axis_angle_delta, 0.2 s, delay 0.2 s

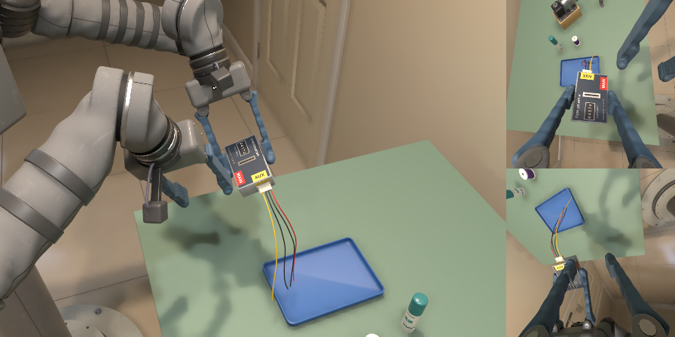R 508 107 259, 10 44 -89, -82 -47 -33, 58. L 536 211 242, 49 -22 -85, -77 -56 -30, 59. Camera 793 -335 807, -30 66 -69, 91 42 1

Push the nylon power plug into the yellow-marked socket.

right position: -7.8 -4.8 1.3; rotation: -0.39 0.88 0.26 0.9; gripper: 6.1
left position: 8.6 -0.9 -0.8; rotation: -0.21 -0.16 0.97 30.0; gripper: 4.9
